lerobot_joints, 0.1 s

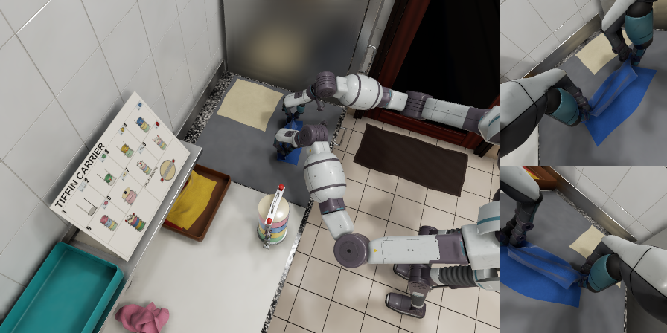R joints 73 31 -34 85 38 -76 17, 892 -232 54, 0 0 -100, 99 17 0, 0, tips 19 47 154, 28 63 155, 6 61 154. L joints 85 17 -58 86 31 -79 45, 856 -52 56, 0 0 -100, -99 17 0, 0, tips 21 -48 153, 31 -64 155, 6 -62 155. Torso joints 445. Base. Camera 629 892 1519, 20 -47 -86, -92 -39 0
{"right_j1.pos": 73.4, "right_j2.pos": 31.3, "right_j3.pos": -33.6, "right_j4.pos": 85.4, "right_j5.pos": 37.9, "right_j6.pos": -75.6, "right_j7.pos": 17.1, "right_grip.pos": 0, "right_thumb_x.pos": 19.3, "right_thumb_y.pos": 46.8, "right_thumb_z.pos": 154.0, "right_index_x.pos": 28.4, "right_index_y.pos": 63.2, "right_index_z.pos": 155.0, "right_middle_x.pos": 6.3, "right_middle_y.pos": 61.1, "right_middle_z.pos": 154.3, "left_j1.pos": 84.9, "left_j2.pos": 17.3, "left_j3.pos": -58.5, "left_j4.pos": 85.9, "left_j5.pos": 31.4, "left_j6.pos": -79.3, "left_j7.pos": 44.6, "left_grip.pos": 0, "left_thumb_x.pos": 21.3, "left_thumb_y.pos": -47.9, "left_thumb_z.pos": 153.4, "left_index_x.pos": 31.2, "left_index_y.pos": -64.0, "left_index_z.pos": 155.1, "left_middle_x.pos": 5.6, "left_middle_y.pos": -61.7, "left_middle_z.pos": 154.9, "t1.pos": 445.0, "forward.pos": 0.0, "left.pos": 0.0, "turn_left.pos": 0.0}

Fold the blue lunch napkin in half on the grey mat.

{"right_j1.pos": 72.4, "right_j2.pos": 31.9, "right_j3.pos": -33.4, "right_j4.pos": 86.6, "right_j5.pos": 37.9, "right_j6.pos": -75.7, "right_j7.pos": 17.4, "right_grip.pos": 0, "right_thumb_x.pos": 23.9, "right_thumb_y.pos": 74.7, "right_thumb_z.pos": 143.7, "right_index_x.pos": 28.8, "right_index_y.pos": 44.1, "right_index_z.pos": 147.7, "right_middle_x.pos": 6.8, "right_middle_y.pos": 52.9, "right_middle_z.pos": 150.3, "left_j1.pos": 84.6, "left_j2.pos": 17.9, "left_j3.pos": -59.4, "left_j4.pos": 87.7, "left_j5.pos": 31.0, "left_j6.pos": -80.1, "left_j7.pos": 46.6, "left_grip.pos": 0, "left_thumb_x.pos": 24.2, "left_thumb_y.pos": -72.4, "left_thumb_z.pos": 143.8, "left_index_x.pos": 28.8, "left_index_y.pos": -46.3, "left_index_z.pos": 147.2, "left_middle_x.pos": 6.5, "left_middle_y.pos": -53.6, "left_middle_z.pos": 150.5, "t1.pos": 445.4, "forward.pos": 0.0, "left.pos": 0.1, "turn_left.pos": 0.0}
